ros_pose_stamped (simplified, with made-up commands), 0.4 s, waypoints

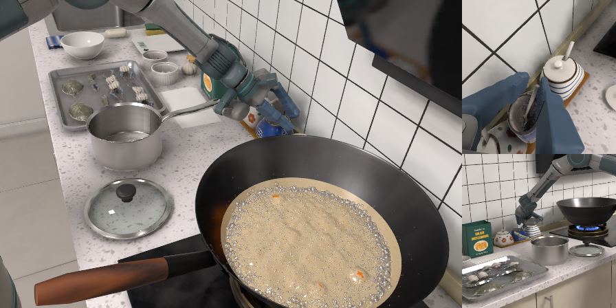R 694 -492 946, 20 -75 -63, -83 21 -51, 20. Camera -142 -592 1470, 76 23 -61, 32 -94 6
pose: {position: {x: 0.6945, y: -0.4924, z: 0.9460}, orientation: {x: 0.476, y: -0.768, z: 0.409, w: 0.124}}
gripper: {position: 0.0200}

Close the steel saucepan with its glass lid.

pose: {position: {x: 0.6938, y: -0.4905, z: 0.9480}, orientation: {x: 0.476, y: -0.767, z: 0.410, w: 0.131}}
